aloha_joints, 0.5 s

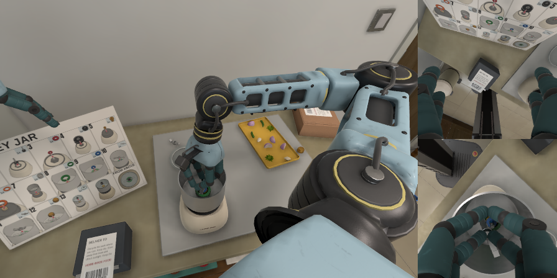R joints 91 89 -92 140 -81 80 -139, 311 -244 224, -4 23 -97, 99 16 0, 0, tips 19 -5 130, 19 8 130, -19 8 131, -19 -9 131. L joints 110 -12 -104 22 -66 102 -55, 577 0 381, 0 0 -100, 0 -100 0, 112, tips 19 66 131, 19 -66 131, -19 -66 131, -19 66 131. Torso joints 818. Base. Head -46 46. Camera 108 -61 659, 48 -50 -72, -72 -69 0
[1.923, -0.218, -1.807, 0.388, -1.153, 1.773, -0.963, 1.00, 0.019, 0.066, 0.131, 0.019, -0.066, 0.131, -0.019, -0.066, 0.131, -0.019, 0.066, 0.131, 1.587, 1.552, -1.613, 2.440, -1.415, 1.402, -2.425, 0.00, 0.019, -0.005, 0.130, 0.019, 0.008, 0.130, -0.019, 0.008, 0.131, -0.019, -0.009, 0.131, 0.818, 0.000, 0.000, 0.000, -0.810, 0.807]

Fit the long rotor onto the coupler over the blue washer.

[1.923, -0.220, -1.807, 0.387, -1.153, 1.774, -0.963, 1.00, 0.019, 0.066, 0.131, 0.019, -0.066, 0.131, -0.019, -0.066, 0.131, -0.019, 0.066, 0.131, 1.564, 1.561, -1.628, 2.443, -1.450, 1.380, -2.422, 0.00, 0.019, -0.003, 0.129, 0.019, 0.004, 0.129, -0.019, 0.002, 0.129, -0.019, -0.003, 0.129, 0.818, 0.000, 0.000, 0.000, -0.810, 0.807]
